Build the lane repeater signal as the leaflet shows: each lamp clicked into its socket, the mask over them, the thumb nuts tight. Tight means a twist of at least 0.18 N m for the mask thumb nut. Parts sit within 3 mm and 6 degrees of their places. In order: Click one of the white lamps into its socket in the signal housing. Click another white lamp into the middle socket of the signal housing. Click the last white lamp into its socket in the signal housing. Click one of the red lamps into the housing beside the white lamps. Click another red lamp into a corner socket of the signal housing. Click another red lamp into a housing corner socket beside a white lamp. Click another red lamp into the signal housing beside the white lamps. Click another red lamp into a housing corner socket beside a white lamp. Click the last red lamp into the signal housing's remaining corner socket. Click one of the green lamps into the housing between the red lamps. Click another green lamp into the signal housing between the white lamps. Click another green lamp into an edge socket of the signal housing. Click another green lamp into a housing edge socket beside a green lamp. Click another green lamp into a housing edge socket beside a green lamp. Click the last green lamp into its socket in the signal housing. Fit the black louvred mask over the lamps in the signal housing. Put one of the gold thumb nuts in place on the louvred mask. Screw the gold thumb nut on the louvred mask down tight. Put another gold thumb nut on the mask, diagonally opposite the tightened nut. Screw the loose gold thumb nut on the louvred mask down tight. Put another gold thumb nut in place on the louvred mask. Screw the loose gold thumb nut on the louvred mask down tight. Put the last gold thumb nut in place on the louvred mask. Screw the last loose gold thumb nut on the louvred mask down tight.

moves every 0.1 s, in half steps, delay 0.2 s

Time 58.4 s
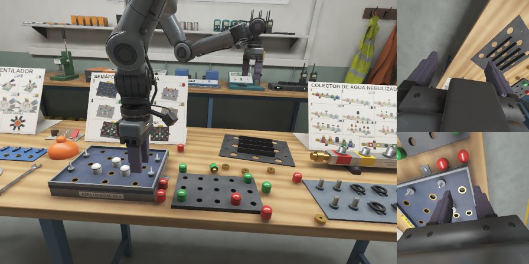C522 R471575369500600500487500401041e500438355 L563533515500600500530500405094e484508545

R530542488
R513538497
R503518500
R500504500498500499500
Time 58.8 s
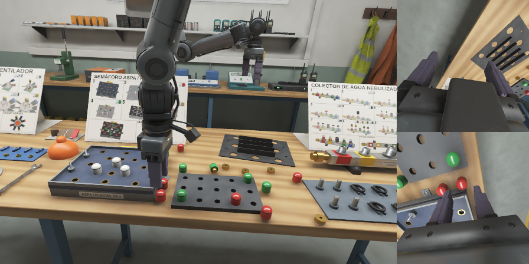C522 R477583367500600501486501401041e501441355 L563533515500600500530500405094e484508545

hold
hold
R499508502
R499520504
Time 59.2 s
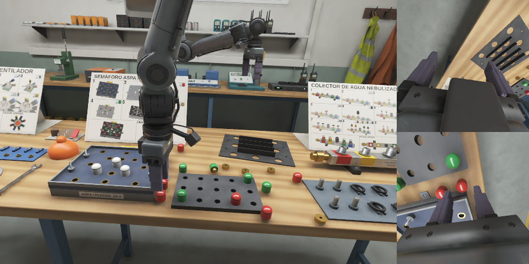C522 R477583367500600500486500401041e501442355 L563533515500600500530500405094e484508545

R499536504
R500544503
R500540500
R500530500
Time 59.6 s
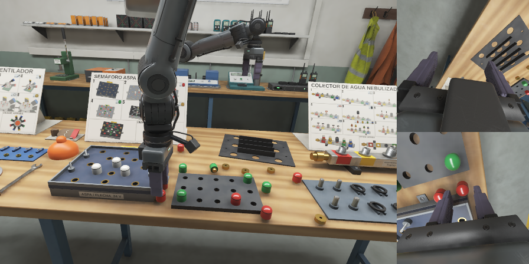C522 R477590367500600500486500401041e501449356 L563533515500600500530500405094e484508545

R500516500
hold
hold
R500498500500500500460
